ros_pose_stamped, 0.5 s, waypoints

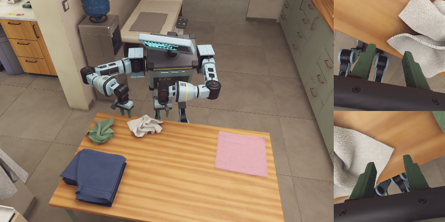R 403 -328 878, 2 3 -100, -52 -85 -4, 44. L 426 -86 878, 1 -3 -100, -1 -100 3, 44. Base. Camera 1584 -149 2033, -72 6 -69, 8 100 0
right_pose: {position: {x: 0.4028, y: -0.3283, z: 0.8781}, orientation: {x: -0.963, y: 0.269, z: -0.005, w: 0.019}}
right_gripper: {position: 0.0439}
left_pose: {position: {x: 0.4260, y: -0.0859, z: 0.8777}, orientation: {x: 1.000, y: -0.003, z: 0.005, w: 0.015}}
left_gripper: {position: 0.0440}
base: {forward: 0.0000, left: 0.0000, turn_left: 0.000}

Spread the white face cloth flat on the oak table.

right_pose: {position: {x: 0.4087, y: -0.3268, z: 0.8372}, orientation: {x: -0.965, y: 0.259, z: -0.013, w: 0.040}}
right_gripper: {position: 0.0409}
left_pose: {position: {x: 0.4281, y: -0.0964, z: 0.8372}, orientation: {x: 0.999, y: 0.017, z: 0.005, w: 0.036}}
left_gripper: {position: 0.0410}
base: {forward: 0.0000, left: 0.0002, turn_left: 0.000}
